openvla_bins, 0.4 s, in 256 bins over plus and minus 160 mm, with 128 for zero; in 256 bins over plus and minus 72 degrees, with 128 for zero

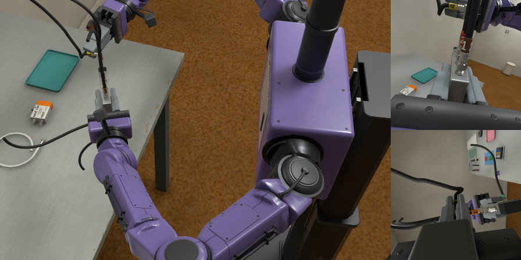R -242 -187 1219, -45 77 -45, -3 49 87, 8. L -215 -82 1263, -20 -77 61, 98 -13 15, 24. Camera 2049, 4 -63 -78

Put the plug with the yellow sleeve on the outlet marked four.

127 139 143 128 129 129 0 128 128 128 128 128 128 1
